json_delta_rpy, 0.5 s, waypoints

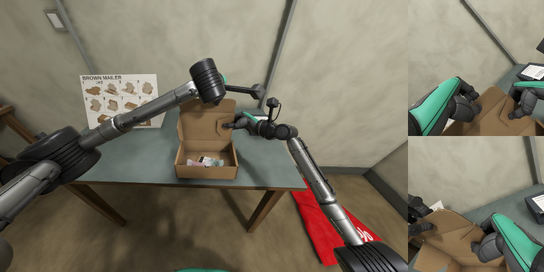R 598 -58 974, 10 93 -36, 99 -12 -4, 3, tips 13 38 121, 17 55 124, 3 57 124, -12 59 121, -28 62 109. L 581 -20 1080, 46 1 -89, -88 16 -45, 0, tips 15 -41 123, 22 -54 125, 4 -52 125, -13 -50 122, -28 -50 109. Base. Camera 142 4 1300, 75 4 -66, 4 -100 -1

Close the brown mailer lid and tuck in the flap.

{"right": {"position": {"x": 2.6, "y": 1.9, "z": -3.0}, "rotation": {"roll": -0.1, "pitch": 0.4, "yaw": -0.1}, "grip": 0.00, "thumb": {"thumb_x": 3.3, "thumb_y": 19.8, "thumb_z": -7.8}, "index": {"index_x": 2.6, "index_y": -14.6, "index_z": -6.7}, "middle": {"middle_x": 0.9, "middle_y": -9.2, "middle_z": -4.8}, "ring": {"ring_x": 0.3, "ring_y": -2.5, "ring_z": -0.9}, "little": {"little_x": 1.0, "little_y": -2.9, "little_z": -1.0}}, "left": {"position": {"x": -6.4, "y": 0.0, "z": -17.2}, "rotation": {"roll": 0.2, "pitch": -4.0, "yaw": 0.0}, "thumb": {"thumb_x": 1.7, "thumb_y": -17.9, "thumb_z": -7.3}, "index": {"index_x": -1.5, "index_y": 9.5, "index_z": -4.3}, "middle": {"middle_x": 0.4, "middle_y": 6.1, "middle_z": -2.8}, "ring": {"ring_x": 0.8, "ring_y": 3.6, "ring_z": -1.6}, "little": {"little_x": 0.4, "little_y": -0.1, "little_z": -0.3}}, "base": {"forward": 0.8, "left": 0.1, "turn_left": 0.0}}
